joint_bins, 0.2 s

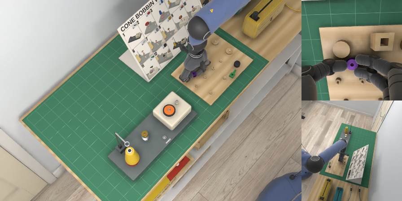R joints 105 44 -126 103 -63 4 -92, 752 -324 857, 1 0 -100, -52 -86 0, 14, tips 0 -20 158, 15 16 160, -15 16 160. Torso joints 716. Base. Camera 603 506 2366, 18 -39 -90, -95 -30 -6

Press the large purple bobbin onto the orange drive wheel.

129 128 129 128 127 129 130 0 128 128 128 128 128 128 128 128 128 128 128 128 128
